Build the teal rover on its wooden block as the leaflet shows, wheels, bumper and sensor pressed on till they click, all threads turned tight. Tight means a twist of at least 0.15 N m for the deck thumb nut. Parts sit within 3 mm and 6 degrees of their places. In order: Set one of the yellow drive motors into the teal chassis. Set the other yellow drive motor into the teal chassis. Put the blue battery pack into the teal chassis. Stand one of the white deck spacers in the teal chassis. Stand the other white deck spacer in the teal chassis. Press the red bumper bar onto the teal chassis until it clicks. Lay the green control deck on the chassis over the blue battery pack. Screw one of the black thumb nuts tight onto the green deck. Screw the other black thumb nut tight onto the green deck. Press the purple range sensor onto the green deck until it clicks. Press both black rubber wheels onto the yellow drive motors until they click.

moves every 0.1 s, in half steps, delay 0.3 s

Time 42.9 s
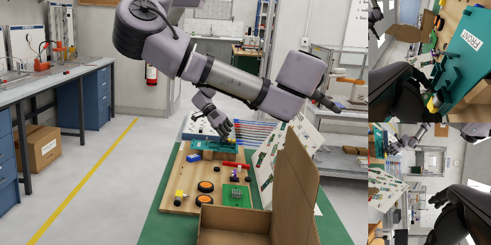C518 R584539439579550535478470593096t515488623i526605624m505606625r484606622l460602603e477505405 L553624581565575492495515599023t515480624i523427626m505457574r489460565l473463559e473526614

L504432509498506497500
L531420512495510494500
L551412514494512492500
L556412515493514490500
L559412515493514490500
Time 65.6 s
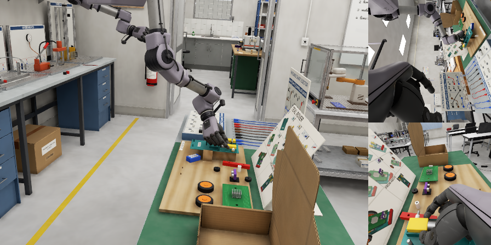C518 R550625565565575488471510405013t515527624i522564625m505546562r488543556l472540551e477537557 L454539739586550512469530590023t515480624i523427626m505457574r489460566l473463559e344478730

Rt500493500m500498507r500497506
Rt500497500i500503500m500498508r500497507l500499505
Rm500500506r500499506l500499504
Rt500501500m500500504l500499503
Rl500499502
Rm500500501
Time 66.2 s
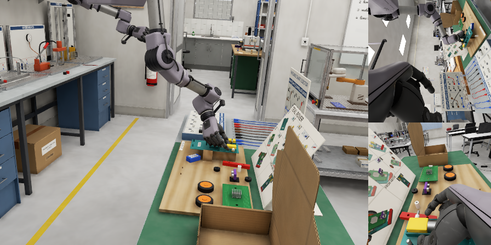C518 R549626565565575488471510405023t515520624i523573625m505543571r489540563l473539556e477537557 L454539739586550512469530590023t515480624i523427626m505457574r489460566l473463559e344478730

hold
R496490501l500500501
R491474502r500500501
R480458500500496500500t500497500i500503500
R469444496500488500500
R458446491497478500500
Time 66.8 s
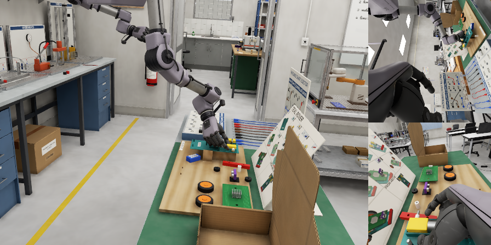C518 R549624565565575488470510405022t515521624i523572625m505544574r489540566l473538559e475537555 L454539739586550512470530590023t515480624i523427626m505457574r489460566l473463559e344478730

R455458487497470500500
R452474486500464500500
R451486485500462500500
R451496485499464498500
R452504486499464498500
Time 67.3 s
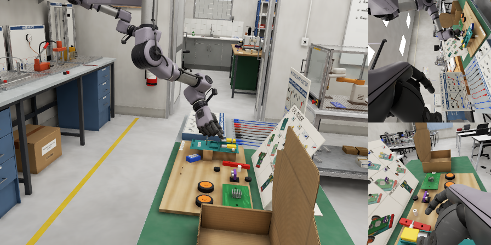C518 R540612564566575499487510401027t515518624i523575625m505544574r489540566l473538560e461531540 L454539739586550512470530590023t515480624i523427626m505457574r489460566l473463559e344478730

R451512485498464501500
R451518485498464501500
R450526487500464500500
R450534487500464500500
R452542486500464500500
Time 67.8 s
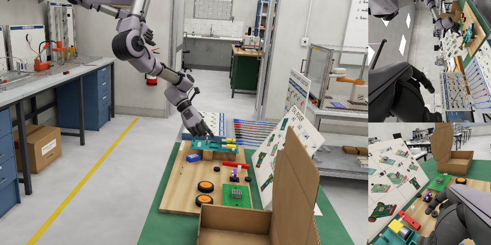C518 R527613561562576519520509402027t515518624i523575625m505544574r489540566l473538560e448523530 L454539739586550512470530590023t515480624i523427626m505457574r489460566l473463559e344478730

R454550485498466501500
R459554488498470501500
R468552491500476500500
R481538494500486500500
R490518497
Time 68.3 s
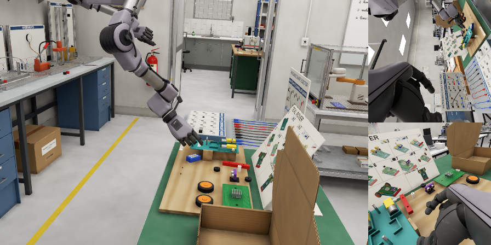C518 R515622558554576536547508412027t515518624i523575625m505544574r489540566l473538560e441520529 L454539739586550512469530590023t515480624i523427626m505457574r489460566l473463559e344478730

hold
hold
hold
R502512499501506502500
R503524500501512502500
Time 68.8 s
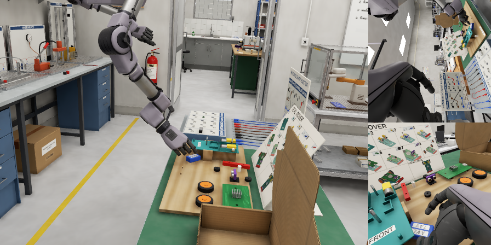C518 R510630557549576542557508418027t515518624i523575625m505544574r489540566l473538560e440522533 L454539739586550512469530590023t515480624i523427626m505457574r489460566l473463559e344478730

R509534508501514502500
R512536513498510501500
R516530511
R512522509
R505512504
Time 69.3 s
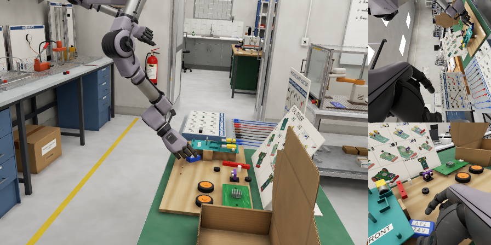C518 R512636558552577538550509414027t515518624i523575625m505544574r489540566l473538560e443527539 L454539739586550512469530590023t515480624i523427626m505457574r489460566l473463559e344478730

hold
hold
Rt500503500i500497500
Rt500505500i500496500
Ri500496500
Rt500504500i500496500
